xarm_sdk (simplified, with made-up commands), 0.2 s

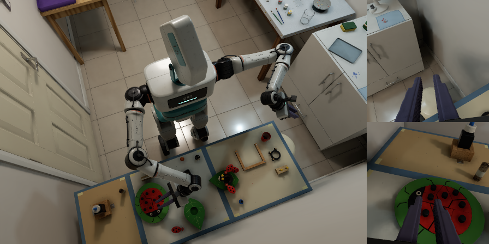R 542 -314 77, 7 -79 -61, -100 -8 0, 21. L 379 517 229, 27 69 -67, 93 -36 0, 21. Base. Camera 650 -180 1339, -37 11 -92, 35 94 -3
right.set_servo_cartesian([541.6, -313.8, 76.9, -179.6, -52.1, -85.7])
right.set_gripper_position(141)
left.set_servo_cartesian([379.4, 516.7, 228.8, 179.8, -47.7, 68.7])
left.set_gripper_position(139)
base.move(0.0, 0.0, 0.0)

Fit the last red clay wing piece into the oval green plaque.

right.set_servo_cartesian([541.3, -313.8, 77.8, -179.9, -52.0, -85.6])
left.set_servo_cartesian([379.6, 516.6, 228.8, 179.8, -47.7, 68.7])
